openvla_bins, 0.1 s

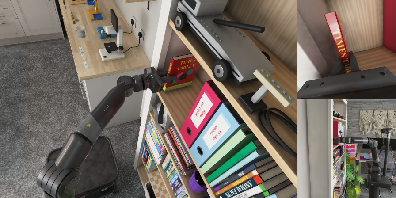R 109 -108 875, 92 -25 32, 38 77 -51, 20. Camera 2067, 12 -61 -79

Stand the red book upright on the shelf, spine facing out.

128 129 129 128 128 128 1
